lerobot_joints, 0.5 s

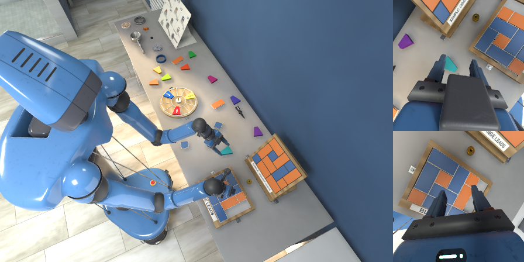R joints -9 28 102 11 -105 123, 629 -93 943, 37 24 -90, 89 -37 27, 59. L joints -5 17 117 8 -96 -31, 608 135 958, 60 -19 -77, -56 -79 -24, 59. Torso joints 607. Base. Camera 514 -481 2178, -4 51 -86, 100 5 -2
{"right_j1.pos": -8.5, "right_j2.pos": 28.1, "right_j3.pos": 101.6, "right_j4.pos": 10.7, "right_j5.pos": -105.2, "right_j6.pos": 123.4, "right_grip.pos": 63, "left_j1.pos": -5.5, "left_j2.pos": 17.0, "left_j3.pos": 117.3, "left_j4.pos": 7.7, "left_j5.pos": -95.6, "left_j6.pos": -31.0, "left_grip.pos": 63, "t1.pos": 607.5, "forward.pos": 0.0, "left.pos": 0.0, "turn_left.pos": 0.0}

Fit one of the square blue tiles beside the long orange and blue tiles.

{"right_j1.pos": -19.1, "right_j2.pos": 25.7, "right_j3.pos": 100.4, "right_j4.pos": 16.1, "right_j5.pos": -103.6, "right_j6.pos": 124.9, "right_grip.pos": 63, "left_j1.pos": 4.3, "left_j2.pos": 8.4, "left_j3.pos": 132.1, "left_j4.pos": 0.4, "left_j5.pos": -95.6, "left_j6.pos": -32.2, "left_grip.pos": 63, "t1.pos": 607.5, "forward.pos": 0.0, "left.pos": 0.0, "turn_left.pos": 0.0}
